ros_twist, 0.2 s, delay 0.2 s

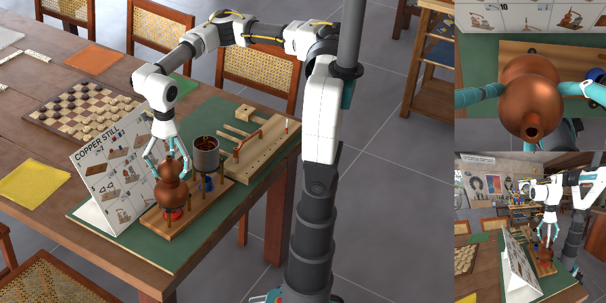R 460 13 227, -2 0 -100, -74 -68 2, 72, tips 0 -42 199, 37 22 199, -37 21 199. Base. Camera -121 1396 1496, 22 -75 -63, -96 -28 0

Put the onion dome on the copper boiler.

twist: {linear: {x: 0.000, y: 0.000, z: 0.000}, angular: {x: 0.00, y: 0.00, z: 0.00}}
gripper: {position: 0.058}
thumb: {thumb_x: 0.000, thumb_y: 0.000, thumb_z: 0.000}
index: {index_x: 0.000, index_y: 0.000, index_z: 0.000}
middle: {middle_x: 0.000, middle_y: 0.000, middle_z: 0.000}
cmd_vel: {linear: {x: 0.000, y: 0.000}, angular: {z: 0.00}}
